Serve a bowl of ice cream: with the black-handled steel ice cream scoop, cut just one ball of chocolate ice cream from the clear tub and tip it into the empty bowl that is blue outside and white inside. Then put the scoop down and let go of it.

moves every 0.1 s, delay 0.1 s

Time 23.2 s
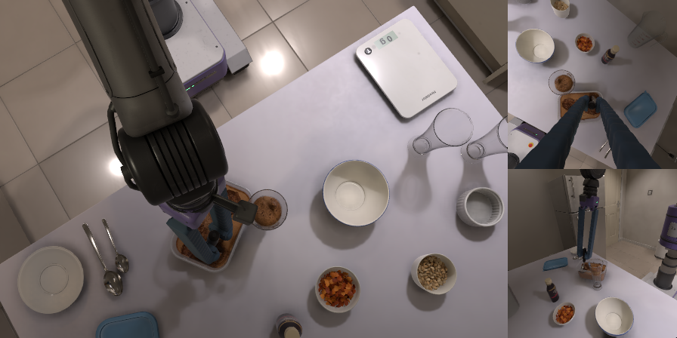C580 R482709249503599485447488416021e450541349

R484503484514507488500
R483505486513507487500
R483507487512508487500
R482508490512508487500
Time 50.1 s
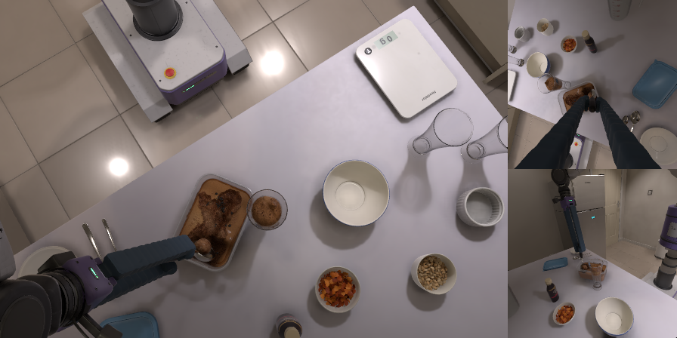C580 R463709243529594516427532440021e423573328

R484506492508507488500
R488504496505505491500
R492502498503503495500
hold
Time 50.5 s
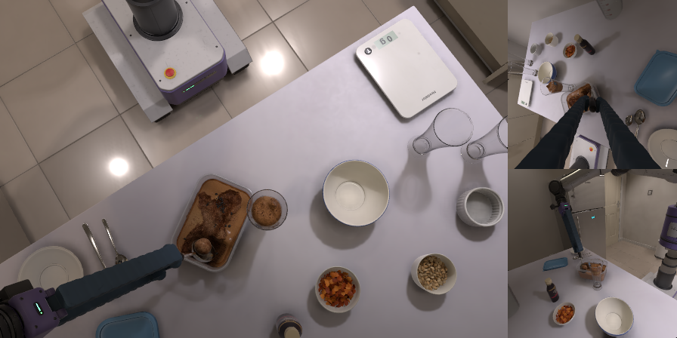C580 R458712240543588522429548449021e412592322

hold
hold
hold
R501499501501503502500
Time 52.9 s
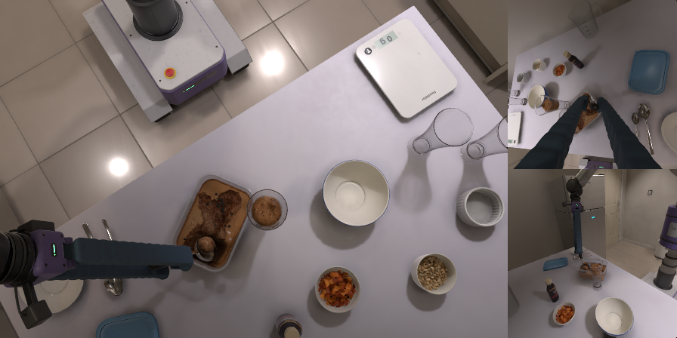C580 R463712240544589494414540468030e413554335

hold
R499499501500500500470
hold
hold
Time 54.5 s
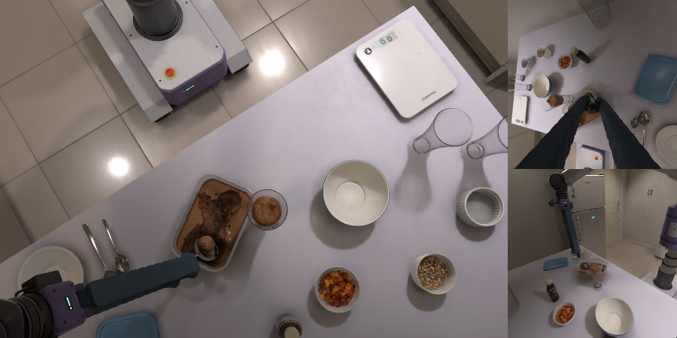C580 R469707236535592515419538455020e422581325

R516483505495490511500
R515482510492490513500
R514486513491490514500
R512489516491491514500
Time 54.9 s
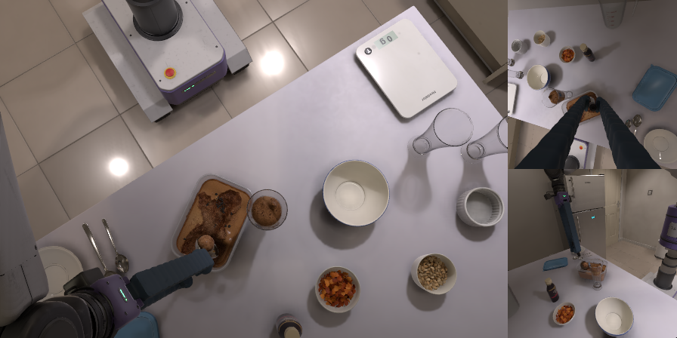C580 R475702239516598508422518440020e437566332

R509491518490492514500
R507494519490492514500
R507496520490492514500
R508499519490492514500
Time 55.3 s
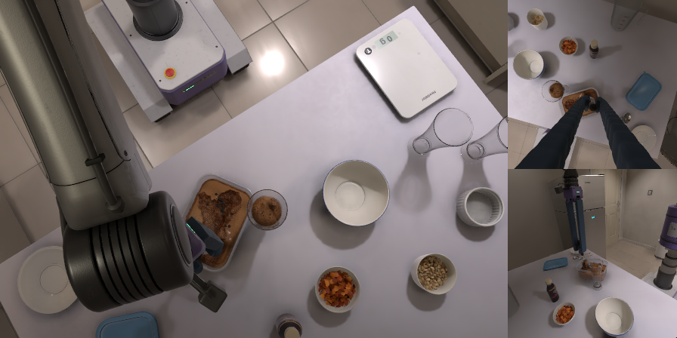C580 R479700247496600493429492430020e451546346

R508501519489492513500
R508502518489492512500
R507504518489493512500
R506506516489493511500
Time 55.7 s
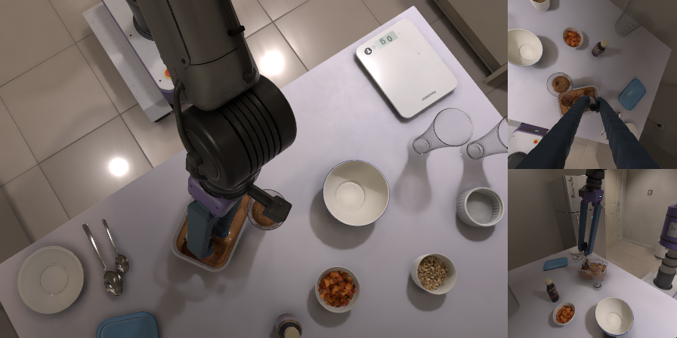C580 R482702255480594473442467426020e464535359

R506506514489494510500
R505506514490494510500
R505507514490494509500
R505508513489494509500
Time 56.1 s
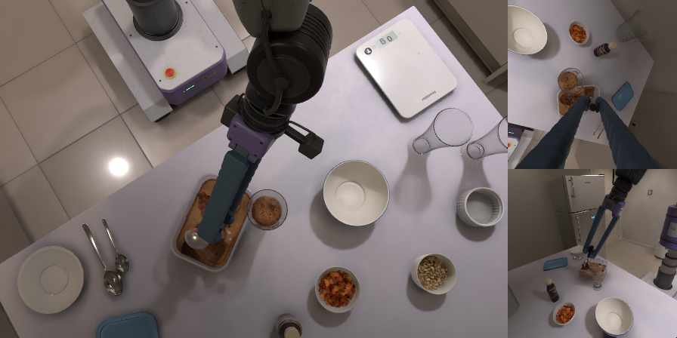C580 R485706261471585456455447428020e475534367

R503509514489494509500
R504510514489494509500
R504509510491495507500
R503507506494497504500
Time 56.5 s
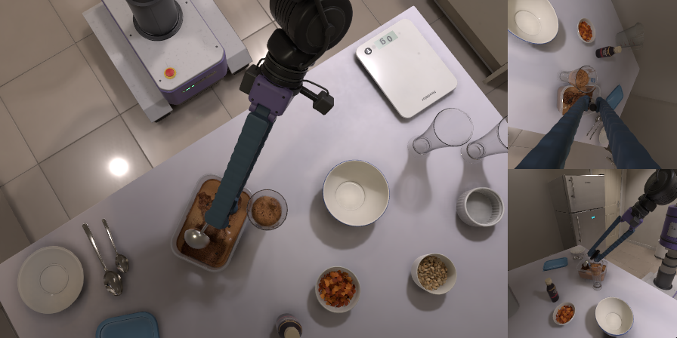C580 R487711266467573440469431434020e487539371

R501506503497499502500
R500505501
R499505501
R498507500
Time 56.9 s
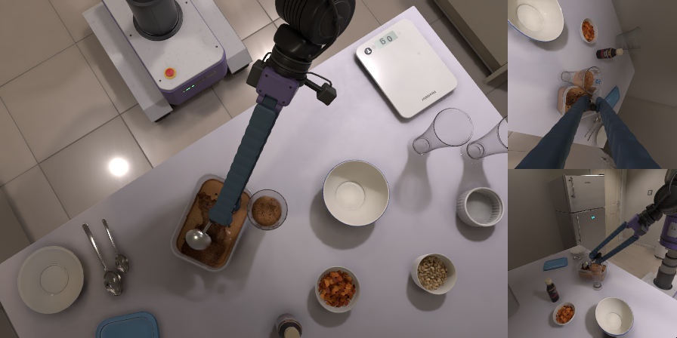C580 R488714267466570437471429436020e491543371

R498507500
R498507501
R498504500502501499500
R498502499503501498500
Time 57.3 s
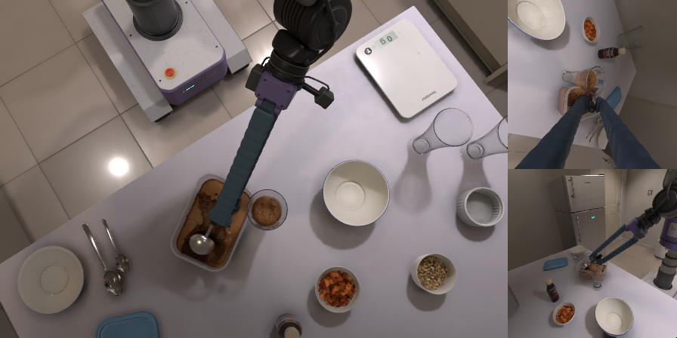C580 R487717267466570438471429436020e491545370

R497499495506503496500
R494494491510506493500
R493491488513507490500
R493491486512506490500
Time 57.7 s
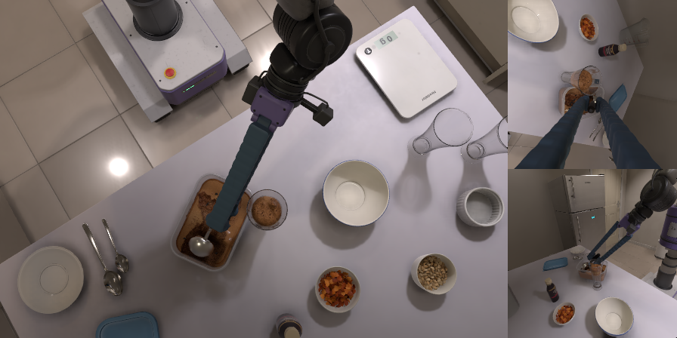C580 R486715263468581451460441430020e482541366

R494491487510506491500
R493492488509506491500
R492492487509506491500
R490493486509506491500
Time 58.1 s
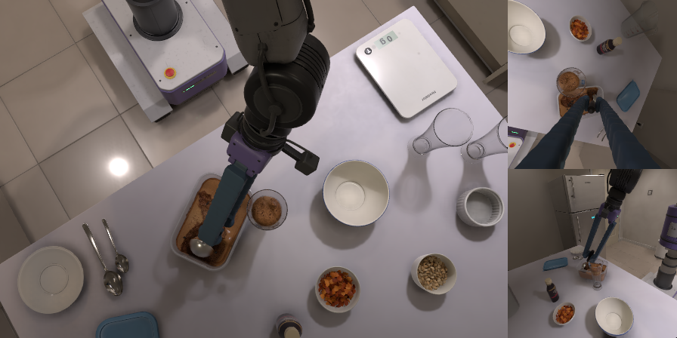C580 R483712257475591468447460426020e470540359

R490494485510507490500
R488495485511507489500
R486496485511507488500
R485498486510508487500
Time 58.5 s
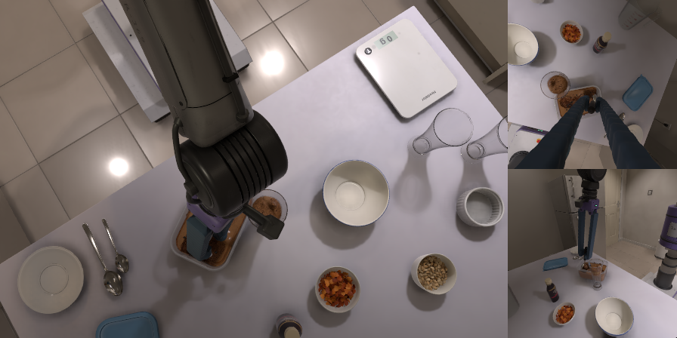C580 R479710250488598487434483427020e457547348

R485499486510508487500
R484500487510508487500
R483502488509509487500
R482502489508509487500
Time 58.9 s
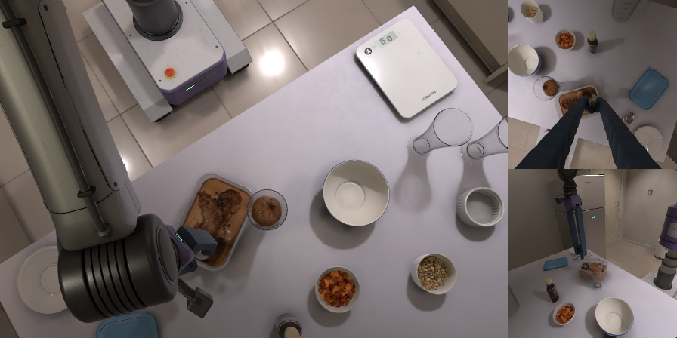C580 R473710244507600504424508435020e441560336

R481502491508509487500
R481504493508509487500
R481505494507510486500
R481505496506510487500
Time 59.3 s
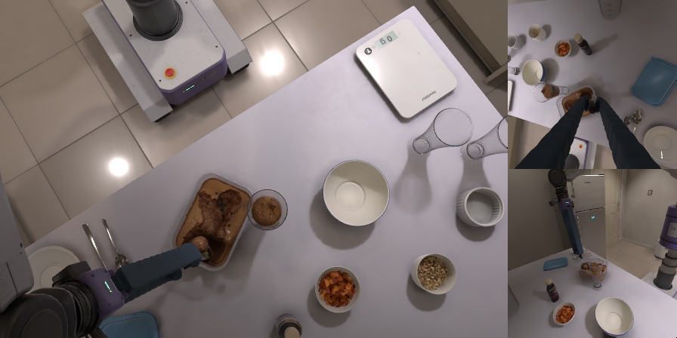C580 R465711240528595515421532448020e424576327

R482505498506510488500
R486505499505508491500
R492503500503505494500
R496500501
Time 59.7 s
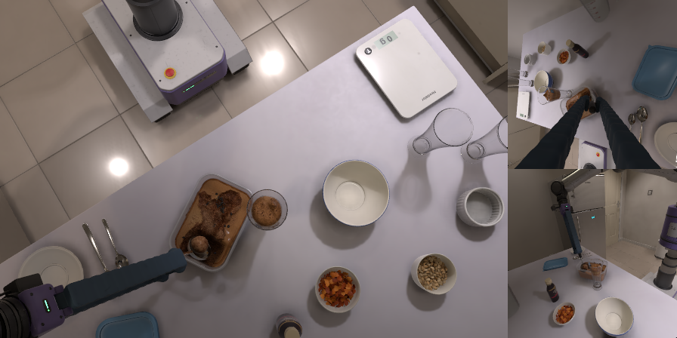C580 R460714239545588518422548460020e412587323

hold
R499498501
hold
hold
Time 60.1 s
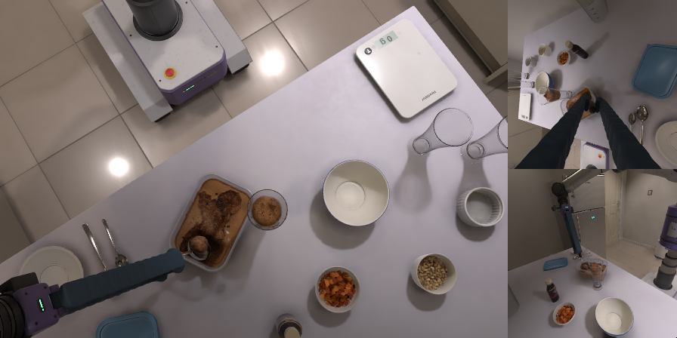C580 R459714239544588517421547460020e412586324

R500497502500501501500
R502494503501503503500
R506487506502506506500
R511481508502507509500
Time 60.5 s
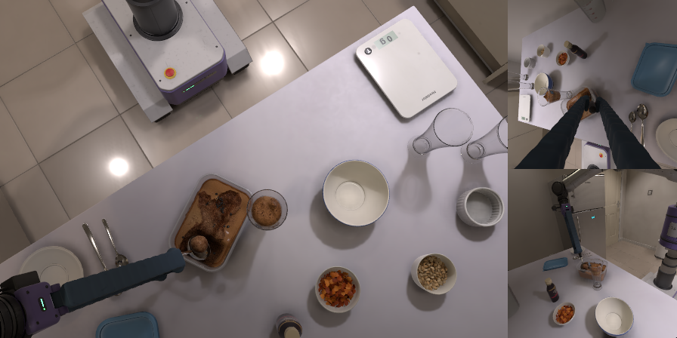C580 R461712240542589517418545465020e414581325

R512478509499503511500
R511480509495495512500
R510484509492489512500
R511487510492488513500
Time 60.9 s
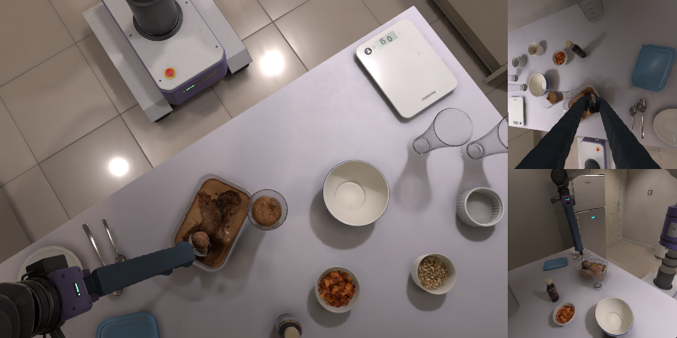C580 R466705243526596511413528459020e426563332

R511488511492489513500
R511490513492489513500
R511492514492490513500
R510494514492490514500
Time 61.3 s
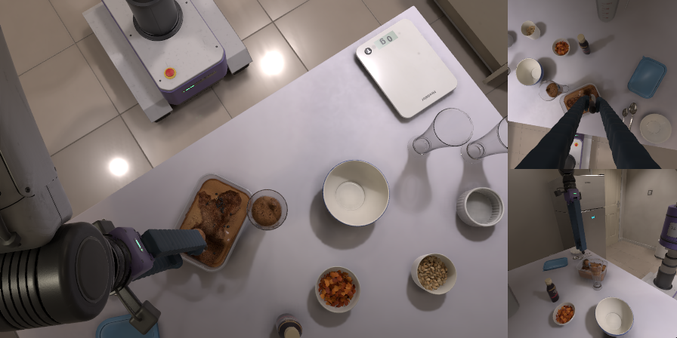C580 R471701248506600501418505443020e440548342

R511497514492490514500
R511498514492491514500
R511499514491492514500
R511501513491491513500
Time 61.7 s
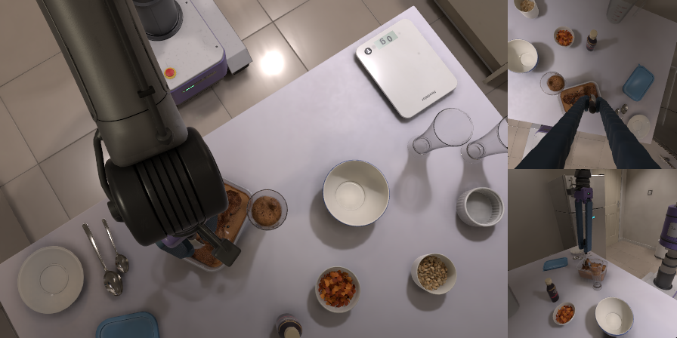C580 R475701254486598487428481433020e455538353

R511503514490491513500
R510505514490492513500
R510506514489492512500
R509507515489493512500
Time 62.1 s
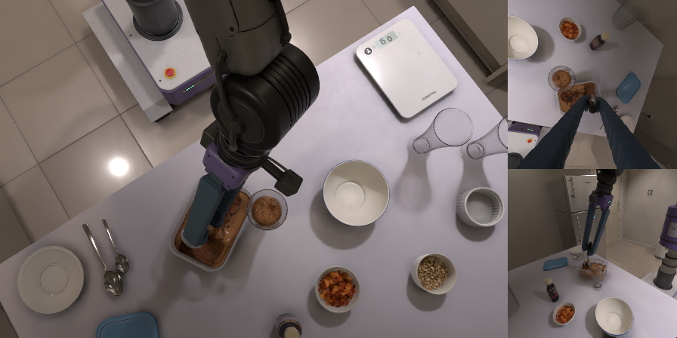C580 R480704260472590468443457430020e469535363

R506508515488493511500
R505509514488493510500
R504509513489494509500
R503509512489495508500
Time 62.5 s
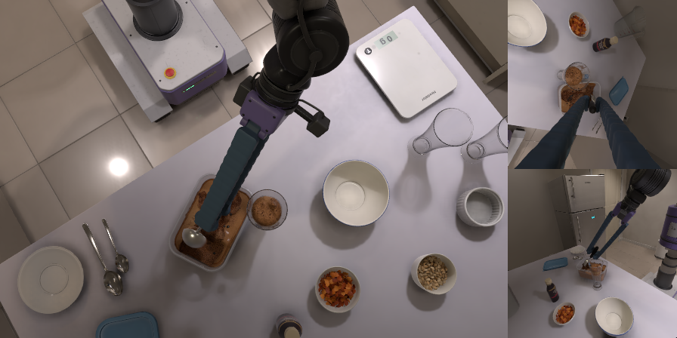C580 R483709266464578449458438434020e483537369

R503509510491495507500
R502508507494497505500
R501506503498499502500
R499506501
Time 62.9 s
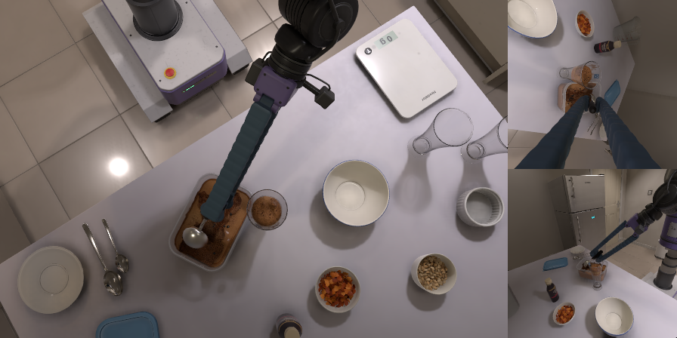C580 R484713269461569440467428439020e491544371

R498506500
R498507500
R498507500
R498505500
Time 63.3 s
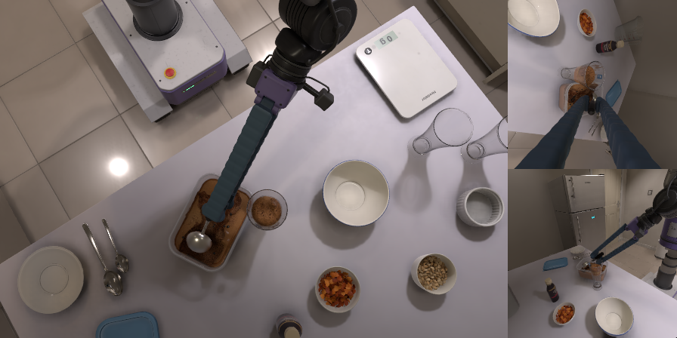C580 R484716269461570440466429438020e491546370

R499504501
R499504501
R499504501
hold
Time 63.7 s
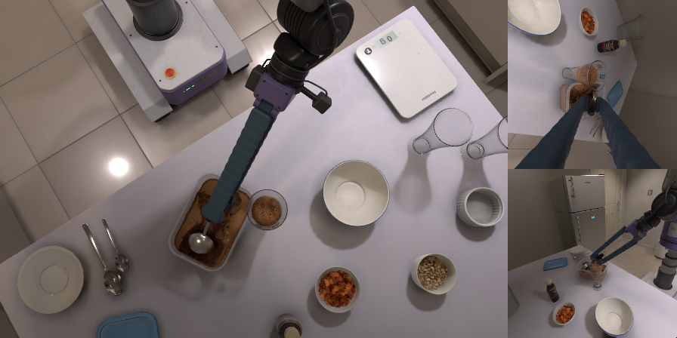C580 R484719268461570440466428439020e492548369

R500500501
hold
hold
R500499500499501497500
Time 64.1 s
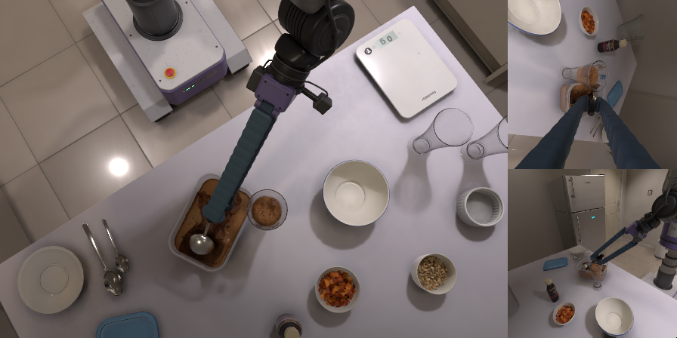C580 R484719268461570440467428439020e493548369

R501500499498501496500
R502500498498500495500
R502499497497501495500
R502499497497501494500
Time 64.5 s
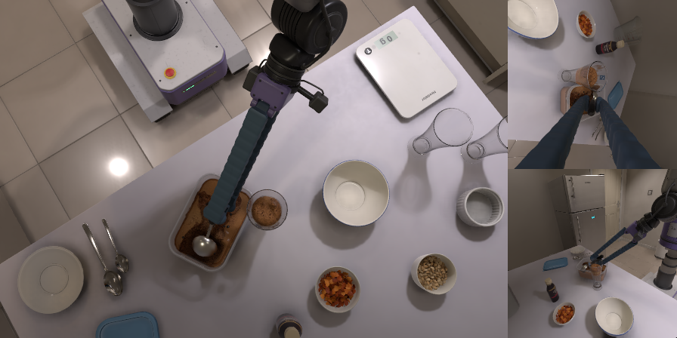C580 R485720267465570438461429442020e491547368

R503500497497501494500
R502498496499501494500
R499496494503502494500
R495493491508504492500
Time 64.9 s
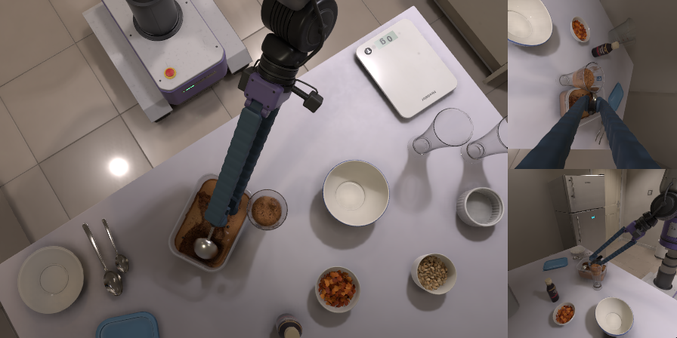C580 R486720266469572438454432443020e488545367

R493490488511506491500
R494490488511505491500
R494492489510504492500
R494493490509504492500
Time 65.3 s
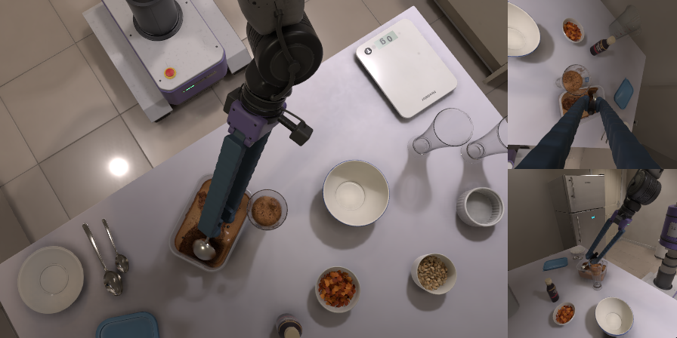C580 R483716260475585454441449437020e474538363

R494494490508504493500
R493494490508504493500
R492495491508504493500
R491495490508504491500
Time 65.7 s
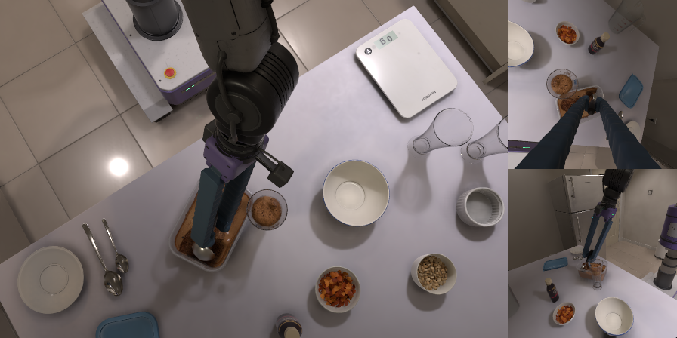C580 R481714256482593469432465435020e464538357

R491496489508504491500
R489497488509505490500
R488498487510506488500
R486499487511506487500
